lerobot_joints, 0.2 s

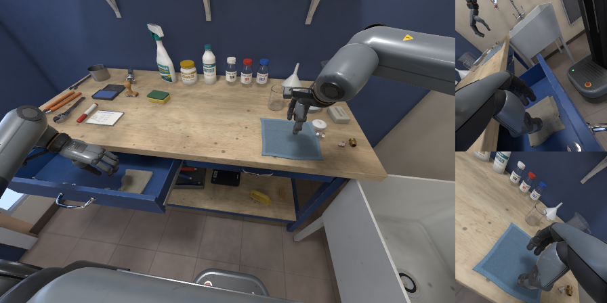R joints 93 77 -80 109 -104 66 -122, 559 -139 293, 0 -1 -100, 100 1 0, 50, tips 17 13 124, 26 79 125, 6 80 125, -16 80 121. L joints -8 64 20 92 107 -100 -84, 395 492 129, 1 -8 -100, -11 99 -8, 35, tips 17 -22 124, 26 -72 125, 6 -74 124, -15 -71 121. Torso joints 622. Camera 128 11 626, 65 9 -76, 14 -99 0
{"right_j1.pos": 92.9, "right_j2.pos": 76.8, "right_j3.pos": -79.7, "right_j4.pos": 109.3, "right_j5.pos": -104.1, "right_j6.pos": 66.5, "right_j7.pos": -122.1, "right_grip.pos": 52, "right_thumb_x.pos": 16.6, "right_thumb_y.pos": 13.3, "right_thumb_z.pos": 123.8, "right_index_x.pos": 26.5, "right_index_y.pos": 79.2, "right_index_z.pos": 124.7, "right_middle_x.pos": 5.6, "right_middle_y.pos": 79.5, "right_middle_z.pos": 124.5, "right_ring_x.pos": -15.6, "right_ring_y.pos": 80.1, "right_ring_z.pos": 121.1, "left_j1.pos": -8.0, "left_j2.pos": 64.4, "left_j3.pos": 19.9, "left_j4.pos": 92.4, "left_j5.pos": 107.2, "left_j6.pos": -100.3, "left_j7.pos": -84.2, "left_grip.pos": 36, "left_thumb_x.pos": 16.8, "left_thumb_y.pos": -22.0, "left_thumb_z.pos": 123.6, "left_index_x.pos": 25.8, "left_index_y.pos": -72.2, "left_index_z.pos": 124.8, "left_middle_x.pos": 5.6, "left_middle_y.pos": -73.9, "left_middle_z.pos": 124.4, "left_ring_x.pos": -14.7, "left_ring_y.pos": -70.8, "left_ring_z.pos": 121.1, "t1.pos": 621.8}

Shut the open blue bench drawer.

{"right_j1.pos": 93.0, "right_j2.pos": 76.8, "right_j3.pos": -79.7, "right_j4.pos": 109.4, "right_j5.pos": -104.2, "right_j6.pos": 66.5, "right_j7.pos": -122.1, "right_grip.pos": 52, "right_thumb_x.pos": 16.2, "right_thumb_y.pos": 13.6, "right_thumb_z.pos": 123.6, "right_index_x.pos": 26.9, "right_index_y.pos": 79.3, "right_index_z.pos": 124.7, "right_middle_x.pos": 5.6, "right_middle_y.pos": 79.6, "right_middle_z.pos": 124.5, "right_ring_x.pos": -15.9, "right_ring_y.pos": 80.4, "right_ring_z.pos": 121.1, "left_j1.pos": -17.3, "left_j2.pos": 62.7, "left_j3.pos": 31.6, "left_j4.pos": 99.9, "left_j5.pos": 112.2, "left_j6.pos": -99.5, "left_j7.pos": -76.4, "left_grip.pos": 23, "left_thumb_x.pos": 16.8, "left_thumb_y.pos": -30.1, "left_thumb_z.pos": 123.6, "left_index_x.pos": 24.8, "left_index_y.pos": -63.2, "left_index_z.pos": 124.8, "left_middle_x.pos": 5.6, "left_middle_y.pos": -63.9, "left_middle_z.pos": 124.4, "left_ring_x.pos": -14.7, "left_ring_y.pos": -65.8, "left_ring_z.pos": 121.1, "t1.pos": 621.7}
